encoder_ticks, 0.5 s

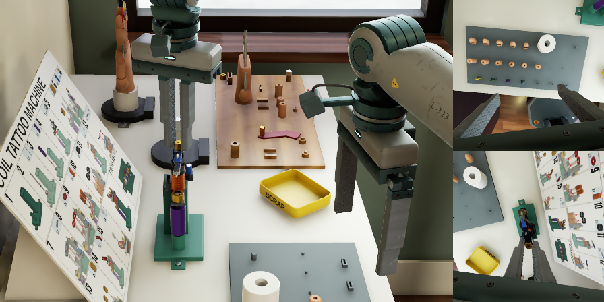R joints 87 21 -89 75 87 -89 -2, 713 -113 173, 0 0 -100, 82 -57 0, 17. L joints 73 42 -72 118 82 -101 73, 527 196 177, 0 0 -100, 0 -100 0, 128. Torso joints 753. Base. Camera 914 925 767, -23 -83 -50, -97 25 1
3032,2290,1034,2899,3034,1041,2030,17,2879,2527,1223,3394,2975,898,2884,128,753,0,0,2048

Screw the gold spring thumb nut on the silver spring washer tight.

3023,2289,1037,2896,3028,1042,1301,17,2872,2527,1219,3392,2967,904,2882,128,760,0,0,2048
